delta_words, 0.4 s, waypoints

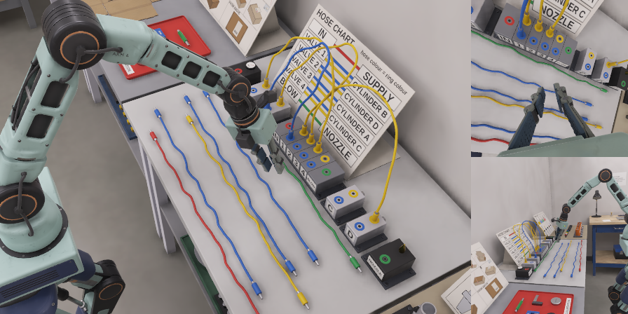R 95 1000 830, 37 93 1, 83 -33 -44, 24. Base. Camera 1121, 0 76 65, 100 0 0

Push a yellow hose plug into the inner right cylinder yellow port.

R right 10 down 9 near 85 tipnear 20 ccw 14 tipleft 6 B500500500
